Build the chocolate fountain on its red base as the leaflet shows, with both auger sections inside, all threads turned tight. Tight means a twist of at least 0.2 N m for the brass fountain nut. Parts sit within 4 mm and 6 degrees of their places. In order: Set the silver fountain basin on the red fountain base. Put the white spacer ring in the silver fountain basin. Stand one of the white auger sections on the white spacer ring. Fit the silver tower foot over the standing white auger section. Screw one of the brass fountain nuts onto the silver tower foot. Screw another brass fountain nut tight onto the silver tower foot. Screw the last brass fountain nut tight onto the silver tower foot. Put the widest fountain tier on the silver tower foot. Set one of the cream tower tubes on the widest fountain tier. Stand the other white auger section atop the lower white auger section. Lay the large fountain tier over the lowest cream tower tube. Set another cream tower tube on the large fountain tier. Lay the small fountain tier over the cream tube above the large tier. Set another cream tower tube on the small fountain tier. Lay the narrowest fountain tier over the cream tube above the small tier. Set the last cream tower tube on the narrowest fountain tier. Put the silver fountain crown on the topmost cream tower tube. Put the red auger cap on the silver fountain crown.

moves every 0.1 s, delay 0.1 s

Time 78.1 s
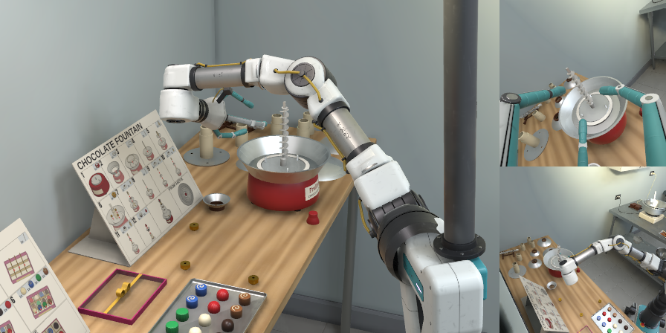C525 R508698751563541566513579439067t500460700i535520700m465520699e544644670

R496467470481500519500e522482498
R496467470481500519500
R497467470481500519500e520489501
R498468470481500518500e517490499
R497468470481500518500e516492500
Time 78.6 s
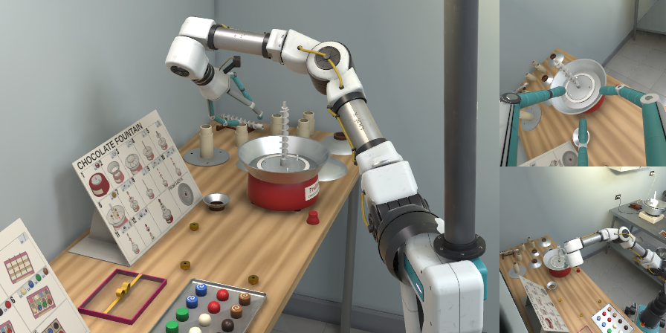C525 R505688739549570552496562421067t500460700i535520700m465520699e555635669

R497468470481500518500
R498469471481500519500e515497503
R498470471481500519500e513497502
R498470471481500518500
R498469470481500518500
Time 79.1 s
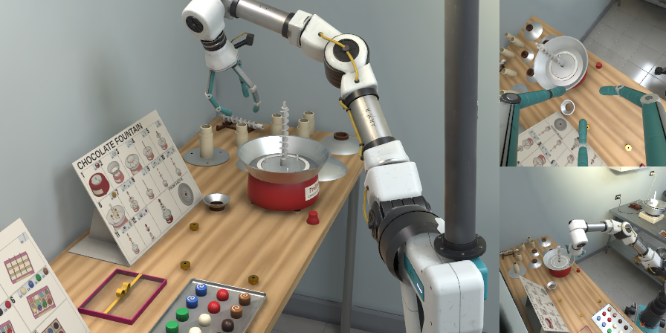C525 R502678726529590532484537409067t500460700i535520700m465520699e563632669

R498471471481500518500e510501503
R499473473482500517500e509502504
R499476477484500515500
R499481481488500512500
R500487486491500509500
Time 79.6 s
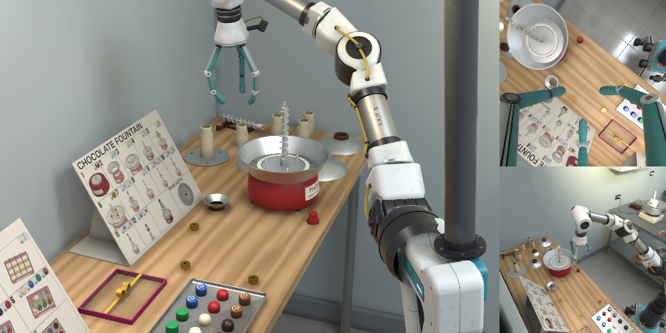C525 R499667714506600507478508403067t500460700i535520700m465520699e569631670

R501492491
R501495494
hold
R501498498499500500500
hold
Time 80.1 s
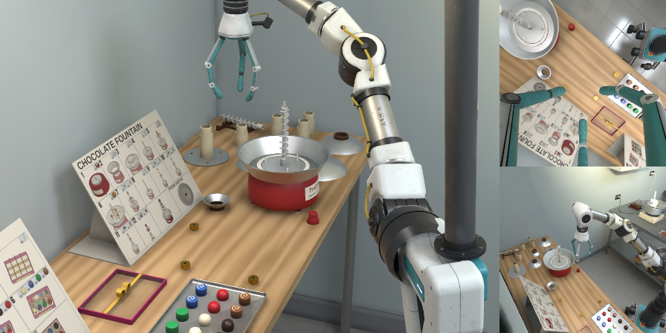C525 R499665711500600501478501402067t500460700i535520700m465520699e571632671

hold
hold
R502499498
B500498500
B499493500
